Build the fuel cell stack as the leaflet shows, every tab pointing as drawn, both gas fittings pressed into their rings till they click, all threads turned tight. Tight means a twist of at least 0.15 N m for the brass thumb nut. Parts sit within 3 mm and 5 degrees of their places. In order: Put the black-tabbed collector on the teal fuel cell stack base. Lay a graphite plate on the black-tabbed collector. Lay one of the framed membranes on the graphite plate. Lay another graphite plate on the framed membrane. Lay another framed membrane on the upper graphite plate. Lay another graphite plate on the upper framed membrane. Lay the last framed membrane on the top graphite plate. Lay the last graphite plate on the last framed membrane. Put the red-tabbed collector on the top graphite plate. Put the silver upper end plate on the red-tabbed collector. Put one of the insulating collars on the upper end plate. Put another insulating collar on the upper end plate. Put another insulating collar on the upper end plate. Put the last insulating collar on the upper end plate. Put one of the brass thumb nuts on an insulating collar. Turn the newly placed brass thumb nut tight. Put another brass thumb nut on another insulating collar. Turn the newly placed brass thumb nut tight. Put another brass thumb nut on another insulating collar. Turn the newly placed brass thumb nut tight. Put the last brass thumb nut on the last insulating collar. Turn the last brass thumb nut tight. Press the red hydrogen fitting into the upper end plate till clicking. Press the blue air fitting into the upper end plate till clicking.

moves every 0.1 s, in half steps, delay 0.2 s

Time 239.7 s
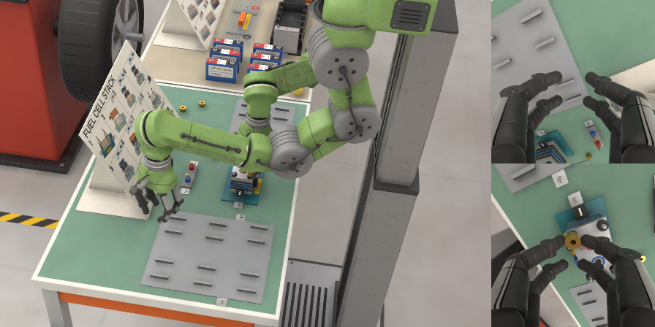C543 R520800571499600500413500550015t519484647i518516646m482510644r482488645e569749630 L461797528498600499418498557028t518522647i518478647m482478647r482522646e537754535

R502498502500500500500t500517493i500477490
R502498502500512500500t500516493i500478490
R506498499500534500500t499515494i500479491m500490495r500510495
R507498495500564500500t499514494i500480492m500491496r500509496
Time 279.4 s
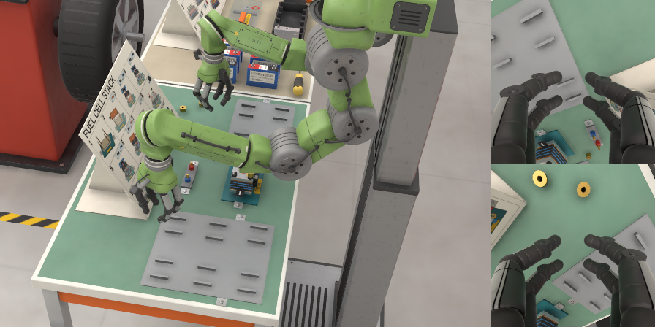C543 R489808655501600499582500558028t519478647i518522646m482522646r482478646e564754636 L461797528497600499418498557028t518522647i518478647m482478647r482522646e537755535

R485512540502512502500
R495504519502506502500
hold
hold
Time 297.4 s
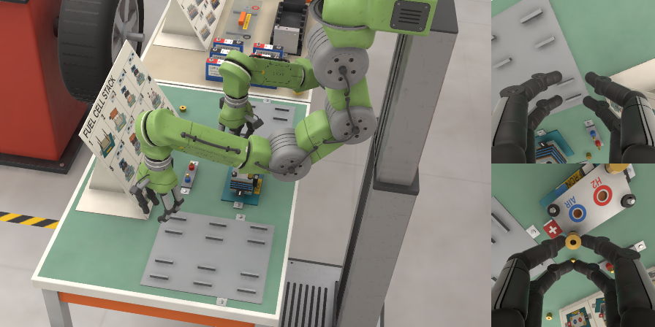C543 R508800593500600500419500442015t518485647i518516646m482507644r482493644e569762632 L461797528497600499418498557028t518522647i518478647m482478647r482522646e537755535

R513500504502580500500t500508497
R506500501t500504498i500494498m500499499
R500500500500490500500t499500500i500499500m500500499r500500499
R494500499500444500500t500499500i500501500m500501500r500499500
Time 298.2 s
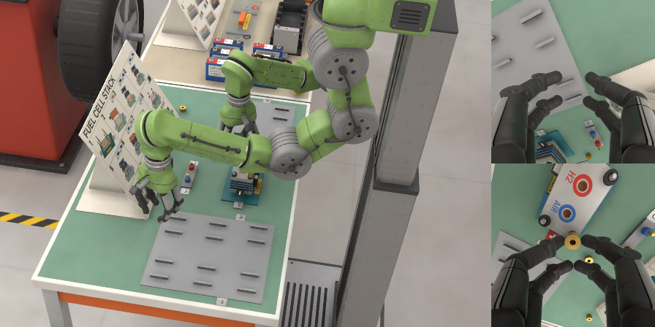C543 R507800593501600501418501443020t518482647i518518647m482509644r482491644e569763632 L461797528498600499418498557028t518522647i518478647m482478647r482522646e537755535

R494498485498384502500i500500499m500505501r500494501
R498498484500386502500t500499500m500506502r500494502
R500500484500386500500m500506502r500494502
R504500483500386500500t500501500r500496502
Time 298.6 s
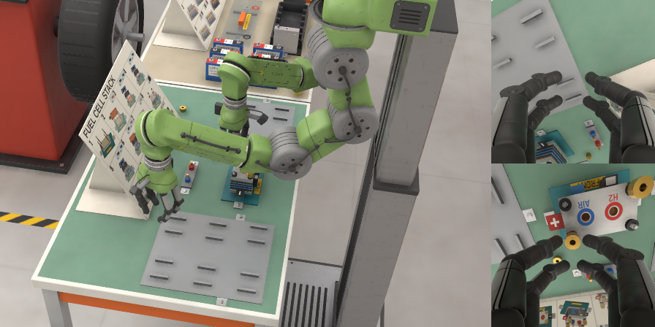C543 R506800590500600500485500401024t518479647i518519646m482514645r482485645e567760631 L461797528497600499418498557028t518522647i518478647m482478647r482522646e537755535

R508498483498384500500m500503501r500497501
R512498486498384500500i500501501
R514498488498386500500
R517500492500386500500
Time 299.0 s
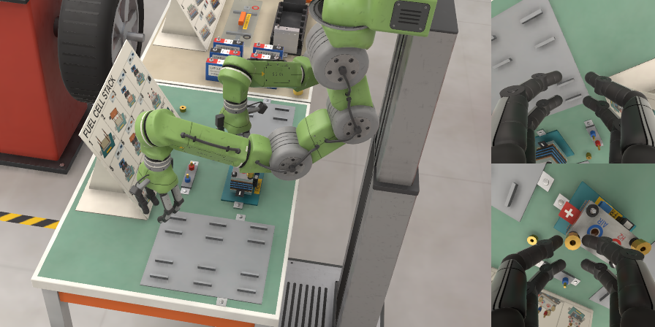C543 R507800586500600500570500428023t518480647i518520647m482519646r482481646e567756630 L461797528498600499418498557028t518522647i518478647m482478647r482522646e537755535

R517498494500386502500
R520498495498384502500
R520500499498384500500
R519500503500398500500t500505500i500494500m500496501r500504501
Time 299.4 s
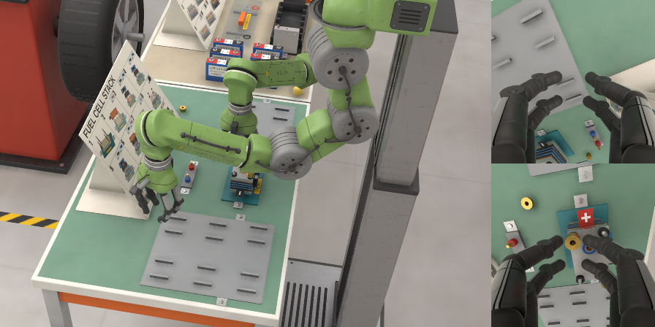C543 R510800585500600500600500491023t518480647i518520647m482519646r482481646e569753632 L461797528498600499418498557028t518522647i518478647m482478647r482522646e537755535

R515500504500420500500r500504501
R509498505500448500500t500505500i500494500m500495500r500505500
R505498503500476500500t500504499i500495498m500495498r500505498
Rt500509496i500486494m500488495r500512495
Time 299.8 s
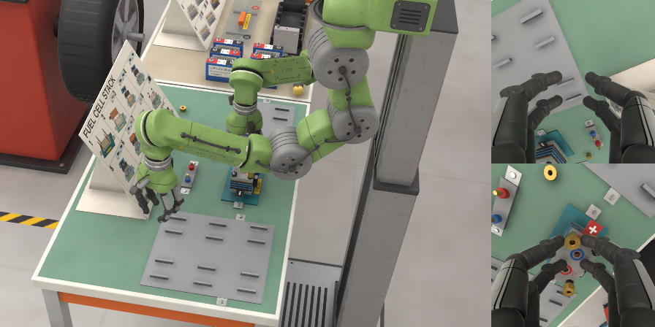C543 R512800585500600500588500548017t518483647i518516648m482515647r482485647e571751633 L461797528498600499418498557028t518522647i518478647m482478647r482522646e537755535

Rt500514493i500479490m500483491r500517491
Rt500512494i500482492m500488494r500513494
R502498500500512500500t500514494i500481492m500491496r500509496
R497498496500534500500t500516494i500478490m500489495r500511495
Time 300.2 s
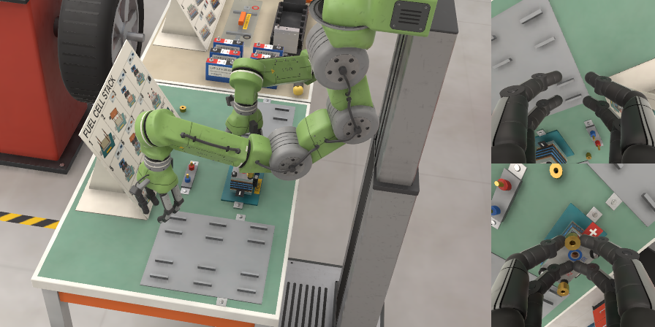C543 R512800585500600500586500550014t518485646i518515647m482506642r482494643e571751634 L461797528498600499418498557028t518522647i518478647m482478647r482522646e537755535

R494498497500562500500t500517493i500477489m500487494r500513494
R490498497500590500500
R486498498500608500500t500516494i500478490m500489495r500512495
R484498502500616500500t500515494i500479491m500490496r500511496
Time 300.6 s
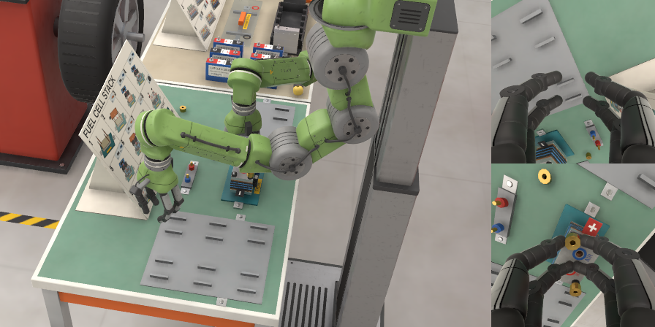C543 R511800585500600500599500513014t518485646i518515646m482505643r482494643e570753632 L461797528497600499418498557028t518522647i518478647m482478647r482522646e537755535

R487498506500616500500t500514494i500480491m500491496r500510496
R487498510502616500500t500513494i500482492m500492496r500508496
R489498512502616500500t500512495i500484493m500494497r500506497
R492500513502614500500t500511496i500485494m500495498r500505498
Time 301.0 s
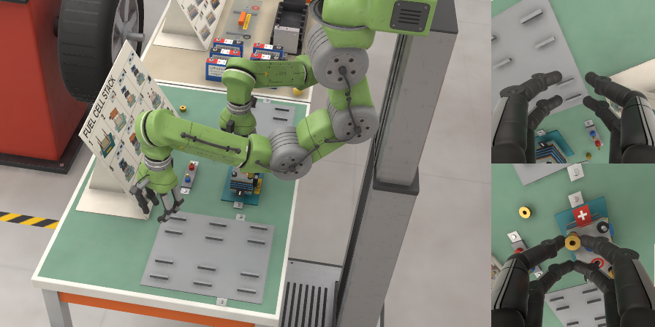C543 R507800586500600500577500437014t518485647i518515647m482506643r482495644e567757631 L461797528497600499418498557028t518522647i518478647m482478647r482522646e537755535

R494498517500614500500t500510496m500496498r500504498
R499498518500616500500i500486495
R500498518500616502500r500503498
R504500518502616500500i500486495m500496499e507504505
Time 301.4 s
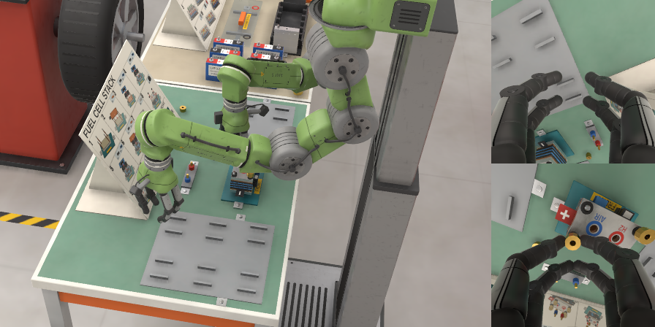C543 R506800589500600500507500400015t518485647i518515647m482507643r482494644e567760630 L461797528497600499418498557028t518522647i518478647m482478647r482522646e537755535

R508500517500616500500e511494509 Le500498500
R512500516500614500500e514496510
R514500514500614500500e513502508
R517500510500616500500e513500508
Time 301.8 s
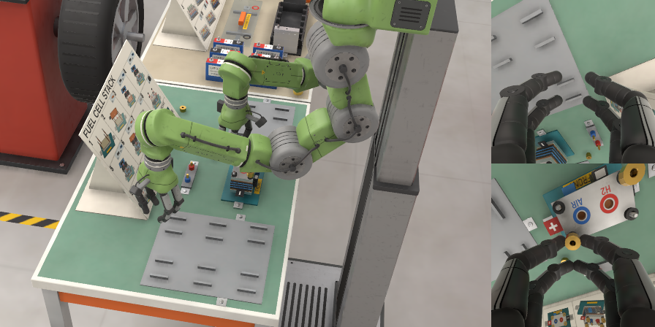C543 R507800592500600500425500434015t518485647i518516647m482506644r482493643e569761632 L461797528498600499418498557028t518522647i518478647m482478647r482522646e537755535

R517498508500604500500t501509497i500486495e511502507
R515498504500582500500i500487495m500497499e507504505
R508500503500540500500t500505498i500493497m500499499r500502499
R500500500500490500500t499500500i500499500m500499500r500501500
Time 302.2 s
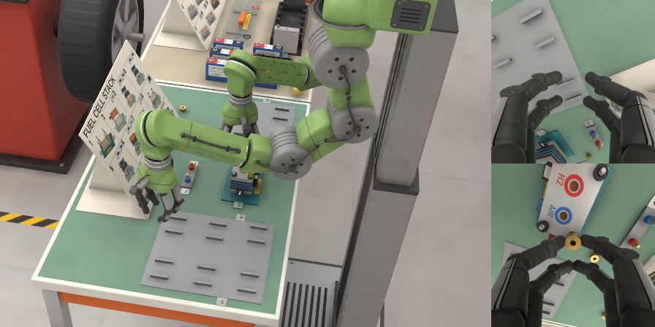C543 R510800594500600500401500489015t519485647i518516647m482506644r482493644e571761634 L461797528498600499418498557028t518522647i518478647m482478647r482522646e537755535

R494500499500444500500t499499500i500501500m500501500r500499500
R487498496500410500500t500498500i500501500m500502500r500498500
R487500494500390500500t500498500i500502500m500502500r500497500
R488498489500384500500t500497500i500502500m500503500r500497500
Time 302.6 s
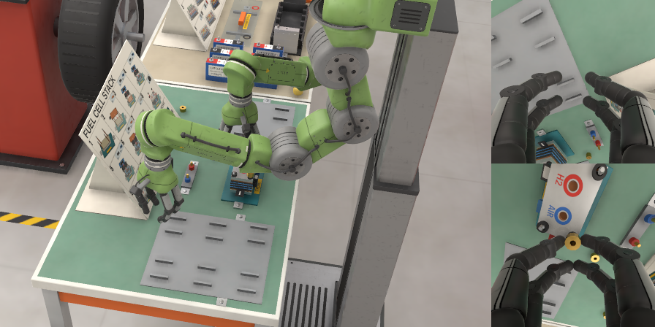C543 R508800593500600500408500461018t518483647i518517647m482508644r482492644e570760633 L461797528498600499418498557028t518522647i518478647m482478647r482522646e537755535

R490498487500384500500i500503500m500503500r500497500
R494498485500386500500t500499499m500507501r500494501
R498500484498386500500i500501499m500508502r500493502
R502500484498386500500i500500499m500507502r500493502
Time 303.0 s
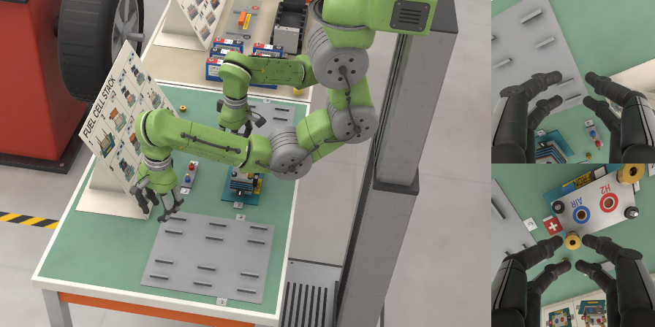C543 R506800590501600501475501403024t518480647i518520647m482513644r482487644e568757631 L461797528498600499418498557028t518522647i518478647m482478647r482522646e537755535

R504500483500384500500
R508498483500384502500m500503501e502476500 Le500502500
R510498484498384502500
R514498488498386500500
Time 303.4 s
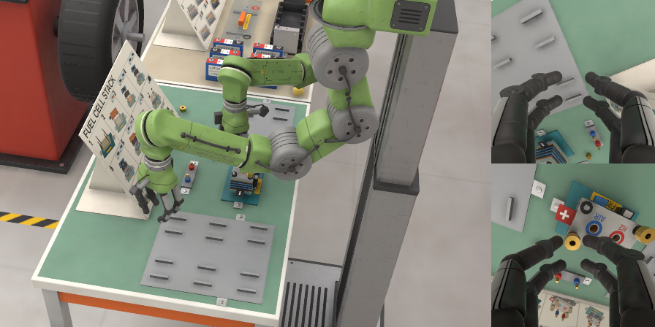C543 R506800587500600501545501411023t518480646i518520646m482518646r482482646e567753631 L461797528498600499418498557028t518522647i518478647m482478647r482522646e537755535

R517500492500386500500
R519498493500386500500
R520500497500386500500
R520498501498384500500
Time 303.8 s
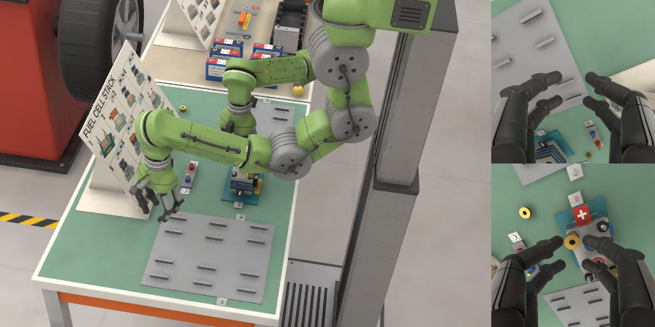C543 R509800585500600500596500471023t518480646i518520646m482519646r482481646e569750632 L461797528498600499418498557028t518522647i518478647m482478647r482522646e537755535

R519500503498396500500t501504500i500496500m500495500r500503500
R515498504500418500500
R508500503500448500500t500504500i500496500m500495500r500503500
R505500503500476500500t500499500i500496500m500497500r500503501
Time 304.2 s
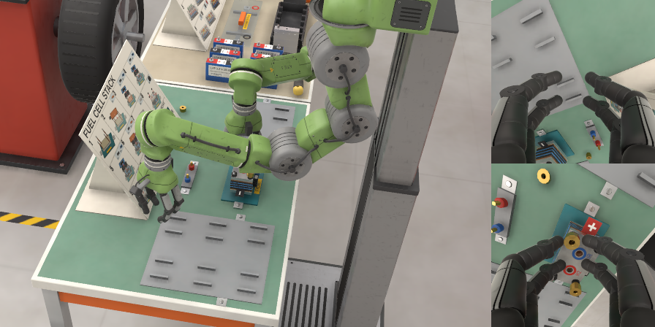C543 R512800585500600500589500546018t519483647i518517646m482515647r482484646e571747634 L461797528498600499418498557028t518522647i518478647m482478647r482522646e537755535

Rt500503499i500496498m500496498r500503499
Rt500509497i500487495m500488495r500511496
Rt500516494i500480491m500481491r500518491
R500498498500514500500t500516493i500479490m500483491r500517491
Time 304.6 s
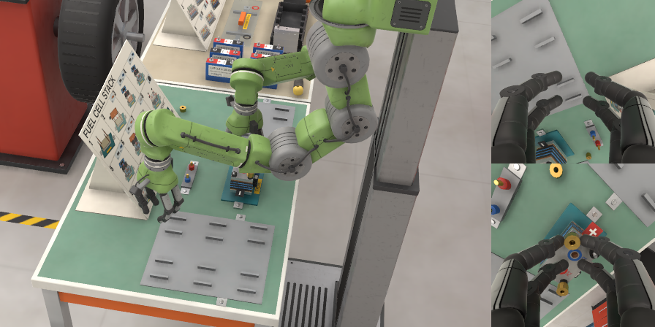C543 R513800585500600500586500551016t519483646i518515646m482510645r482488645e572746634 L461797528498600499418498557028t518522647i518478647m482478647r482522646e537755535

R497498496500536500500t500517493i500477490m500487494r500513494
R494498497500564502500t500516493e493502493 Le500502500
R488498498500590502500
R486498500500608500500r500513494
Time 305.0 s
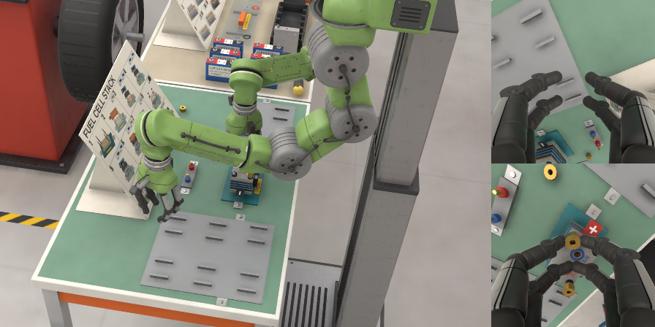C543 R512800585500600500596500529014t519485646i518515646m482504642r482493643e571747633 L461797528498600499418498557028t518522647i518478647m482478647r482522646e537755535

R484498502500616500500
R485498506500616500500
R487498510500614500500
R489498512500614500500
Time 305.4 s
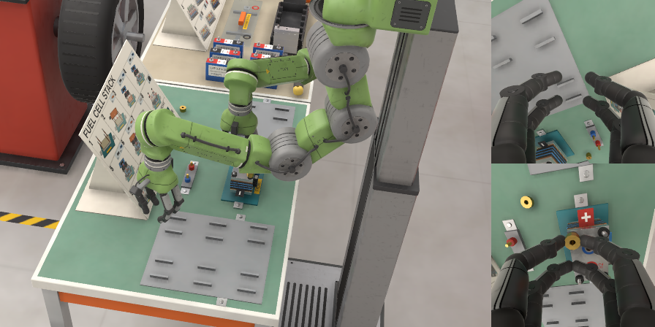C543 R508800585500600500588500453014t519485646i518515646m482504643r482493643e569750631 L461797528497600499418498557028t518522647i518478647m482478647r482522646e537755535

R492498513502616500500
R494498517502616500500
R499498518500616500500i500479490m500488494r500512494
R500498518500614500500
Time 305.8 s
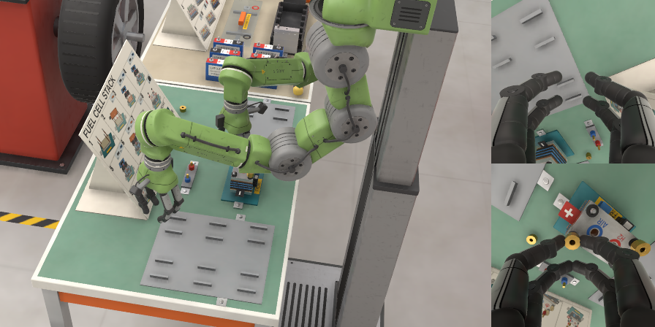C543 R506800588500600500527500404014t519485646i518515646m482504643r482493643e568754631 L461797528497600499418498557028t518522647i518478647m482478647r482522646e537755535

R504498518500614500500t500515494
R508498517502616500500
R512500514500616500500
R516500512500616500500
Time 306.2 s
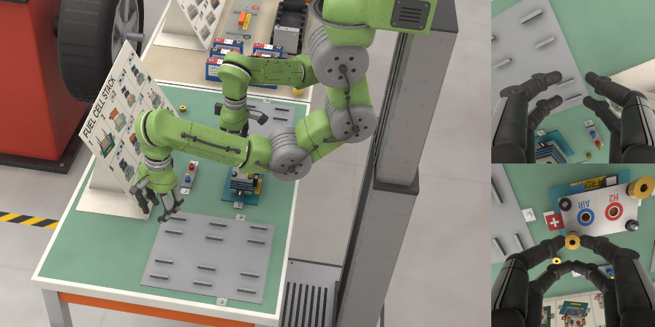C543 R506800591500600500448500414014t519485646i518515646m482504643r482493643e569758632 L461797528497600499418498557028t518522647i518478647m482478647r482522646e537755535

R517498510500616500500t500515494i500480491m500490495r500511495e511510507 Le500502500
R517498508500602498500t500514494r500510495
R515498504500580500500i500481492
Rt500507497i500490496m500495498r500505498
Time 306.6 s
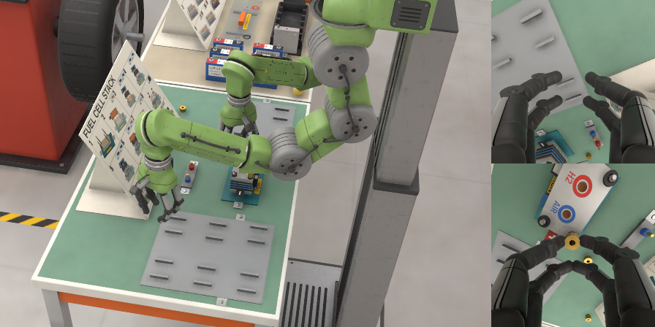C543 R509800593500600500403500476014t518485646i518515646m482504643r482493643e571761633 L461797528498600499418498556028t518522647i518478647m482478647r482522646e537756535

R500500500500490500500t500499500i500499500m500499500r500501500
R494498499500444500500i500501500m500501500r500499500
R489498495500410500500t500499500i500501500m500502500r500499500
R487500494500392500500t500498500i500502500m500502500r500498500
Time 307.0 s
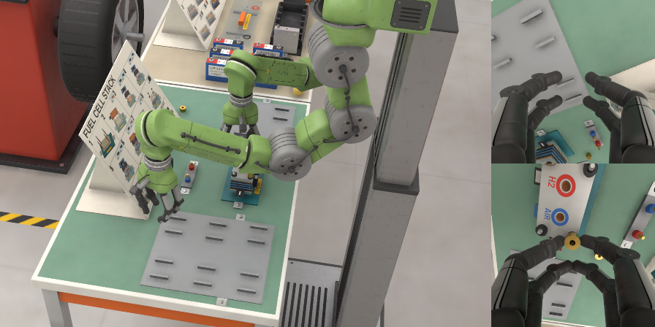C543 R509800593500600500403500477017t518483647i518516647m482506643r482492644e571761633 L461797528497600499418498557028t518522647i518478647m482478647r482522646e537756535

R486500490500384500500t500497500i500502500m500502500r500498500
R490500487500384500500m500502500
R494498485500384500500t500500499m500507501r500495501
R498498484500386500500t500501500m500509502r500493502
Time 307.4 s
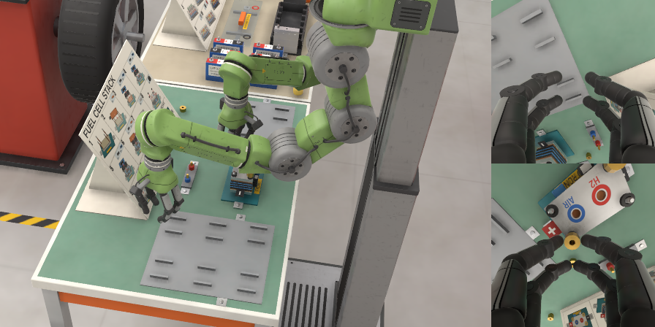C543 R506800591500600501447501415022t518480647i518518647m482508643r482490644e568758632 L461797528498600499418498557028t518522647i518478647m482478647r482522646e537756535

R502498484498386500500m500509502r500493502
R506500483498386500500i500501500m500506502r500495502
R508500483498384500500r500497501
R510498484500384500500m500502501
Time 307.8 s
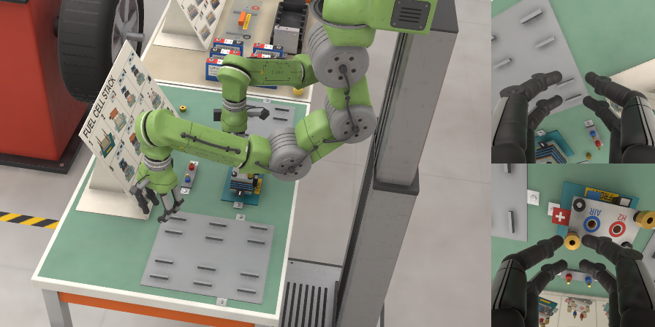C543 R506800587500600500535500406022t518481647i518519647m482518646r482482646e567755631 L461797528498600499418498557028t518522647i518478647m482478647r482522646e537756535

R512498488500384502500
R517498492498386500500r500499500
R519500493498386500500
R520500497500386500500
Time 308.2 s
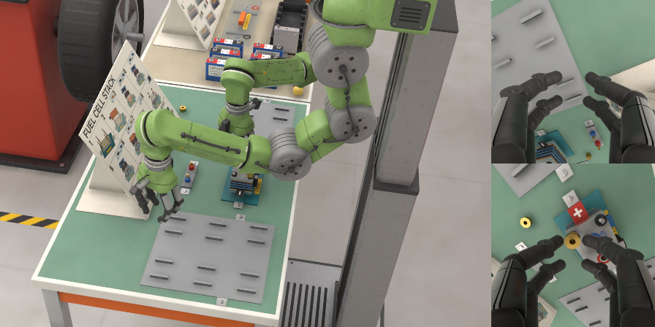C543 R508800585500600500592500461023t518481647i518520647m482519646r482481646e568752631 L461797528498600499418498557028t518522647i518478647m482478647r482522646e537756535

R520498501500384502500
R519498503500396500500t500505500i500495500m500495500r500504500
R515500504500418500500
R508500503500448500500t500505500i500495500m500495500r500504500
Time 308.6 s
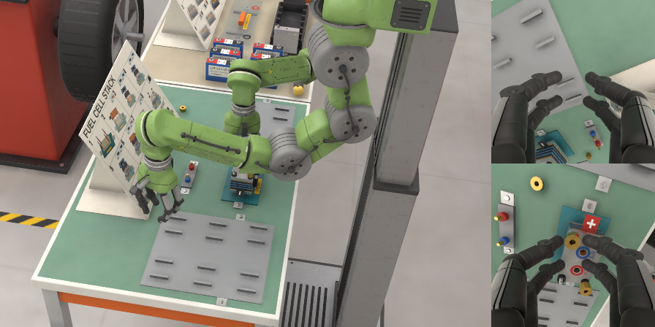C543 R512800585500600500596500529021t518482647i518519647m482518647r482481646e571749633 L461797528498600499418498557028t518522647i518478647m482478647r482522646e537756535

Rt500503499i500496499m500497499r500503499
R504500501500494500500t500509496i500487495m500490496r500510496
Rt500514493i500479490m500483492r500517492
Rt500515493m500484492r500515493
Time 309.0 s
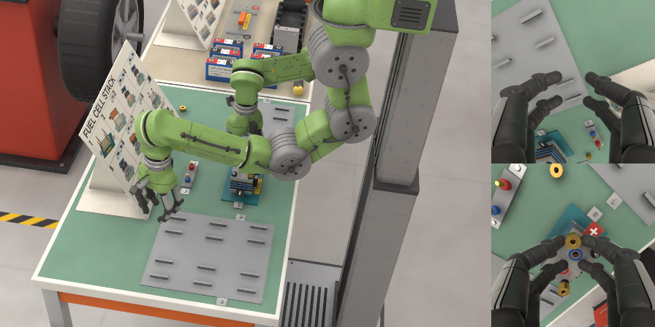C543 R513800585500600500586500551015t519485647i518516647m482509644r482490644e572748634 L461797528498600499418498557028t518522647i518478647m482478647r482522646e537756535

R500498500498514500500t500515494i500479491m500489495r500511496
R498498500498534500500t500516494i500478491r500511496
R494498499500562500500t500516493i500478490m500489495r500511495
R488498498500590500500t500516493i500479491m500489495r500510495
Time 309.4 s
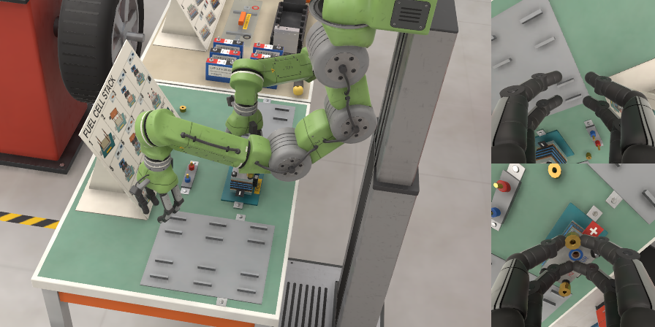C543 R512800585500600499591500541014t519485647i518515646m482505643r482494643e571749634 L461797528498600499418498557028t518522647i518478647m482478647r482522646e537756535

R484500500500608500500t500515494i500481492m500491496r500508496
R484500504500614500500t500514495i500482493m500492497r500507497
R485498506500616500500t500513495i500483493m500493497r500506497
R487498510500616500500t500512495m500494497
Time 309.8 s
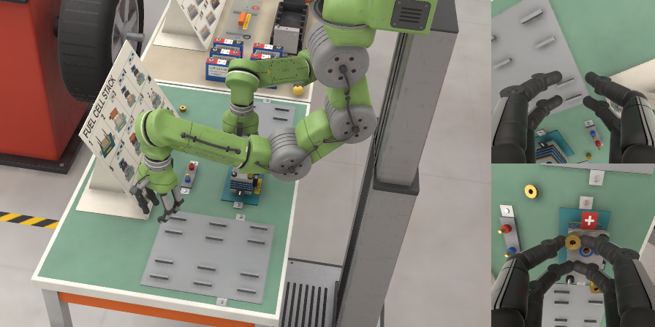C543 R509800585500600500596500473014t518485647i518515647m482506643r482494643e569752632 L461797528497600499418498557028t518522647i518478647m482478647r482522646e537756535

R490500514500616500500t500511495i500485494m500495498r500504498
R492500515502614500500t500511496i500486495m500496499r500503499
R494500517502616500500t500510496i500487495m500497499
R499500518500616500500r500503499
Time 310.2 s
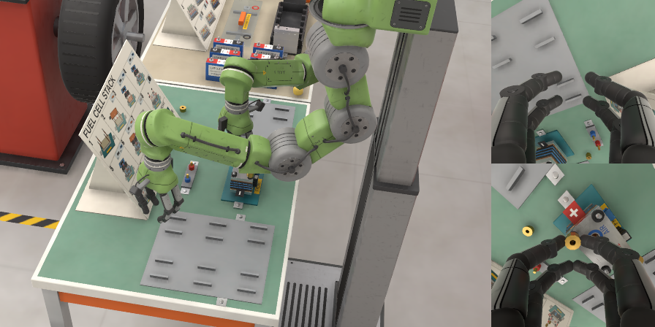C543 R506800587500600500546500411014t518485647i518515647m482506644r482493643e567756631 L461797528498600499418498557028t518522647i518478647m482478647r482522646e537756535

R503500520500614500500
R506500517500614500500r500503499
R508500517500614500500
R512498516500616500500
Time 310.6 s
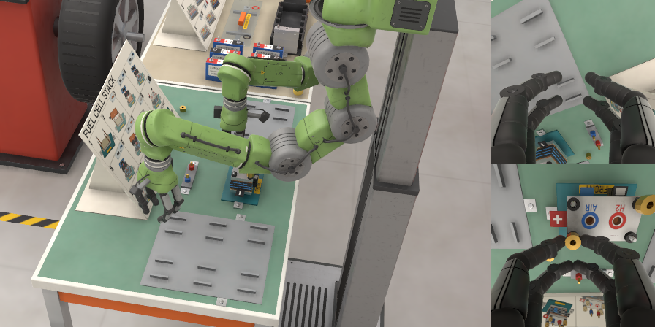C543 R506801591500600500467500406015t518485647i518516647m482506644r482493644e568759631 L461797528498600499418498557028t518522647i518478647m482478647r482522646e537756535

R514500514502616500500
R517500510502614500500
R517500506500602500500t501509497m500497499r500502499
R515500504500582500500
